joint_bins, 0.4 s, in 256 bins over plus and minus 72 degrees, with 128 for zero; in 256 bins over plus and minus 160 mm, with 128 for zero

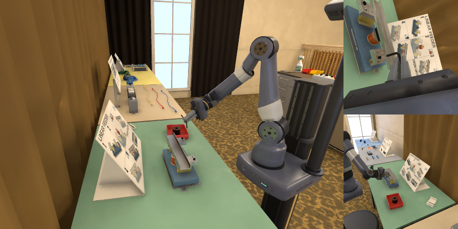R joints 69 21 115 82 68 -33, 377 -257 193, 92 18 -36, 38 -10 92, 5. Torso joints 492. Base. Camera 873 496 586, -45 -81 -38, -88 48 2

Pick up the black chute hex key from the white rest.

125 137 127 133 125 120 0 128 128 128 128
